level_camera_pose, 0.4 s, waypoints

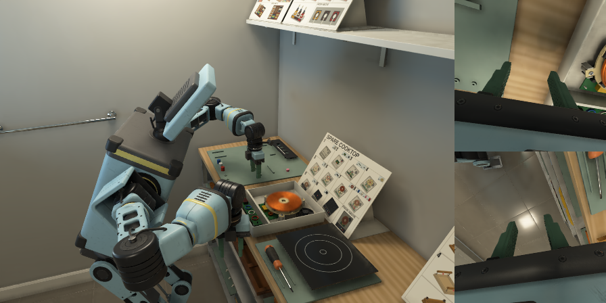R -17 704 807, -1 100 1, 100 1 1, 44. L 103 763 1417, 2 100 0, 28 0 -96, 61. Base. Camera 855, -2 42 91, 100 4 0
R496676452499600501600501501044 L526691604502600500528500404061 B500500500

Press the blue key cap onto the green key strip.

L505691637501600500528500404061
